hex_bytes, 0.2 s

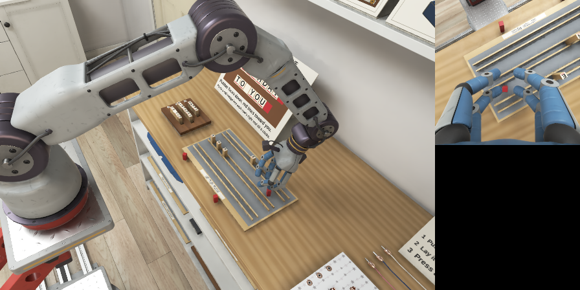R 154 753 593, -44 90 -4, -8 1 100, 21, tips 18 -19 146, 18 18 146, -18 18 146, -18 -18 146. Base. Camera 834, 1 72 70, 100 -1 0

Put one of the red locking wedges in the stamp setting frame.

7BD7CA81D7D57F684DD60800800800800800800800800800800800800800800800
